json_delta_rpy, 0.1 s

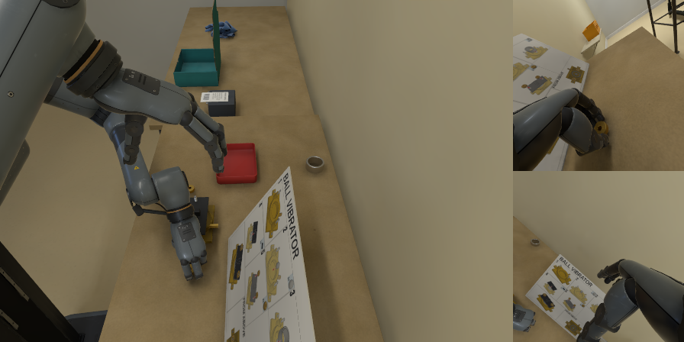R 483 -148 473, 0 0 -100, 100 0 0, 96, tips 17 -13 122, 29 106 123, 6 107 125, -18 107 121. L 442 -42 19, 0 -1 -100, -33 94 -1, 20, tips 17 -28 124, 25 -65 125, 6 -64 124, -14 -43 56. Base. Camera 553 -529 778, 9 73 -68, 99 -12 -1

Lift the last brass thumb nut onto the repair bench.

{"left": {"grip": 0.23, "thumb": {"thumb_x": 0.0, "thumb_y": 1.0, "thumb_z": 0.1}, "index": {"index_x": 0.0, "index_y": -0.9, "index_z": 0.0}}}
